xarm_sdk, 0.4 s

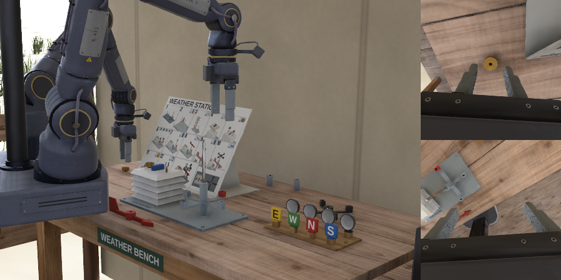R 401 -299 315, 0 0 -100, -21 -98 0, 110. L 423 456 52, 0 0 -100, 0 -100 0, 44. Base. Camera -310 -1598 533, 45 87 -19, 89 -46 0
right.set_servo_cartesian([400.9, -299.3, 315.3, 179.8, -0.1, -12.0])
right.set_gripper_position(850)
left.set_servo_cartesian([423.3, 456.5, 51.8, -179.8, -0.1, 0.2])
left.set_gripper_position(339)
base.move(0.0, 0.0, 0.0)

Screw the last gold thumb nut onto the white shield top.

right.set_servo_cartesian([401.0, -299.2, 315.3, 179.8, -0.1, -12.0])
left.set_servo_cartesian([422.6, 455.9, 13.1, -179.9, -0.1, 0.1])
base.move(-0.1, 0.1, 0.0)
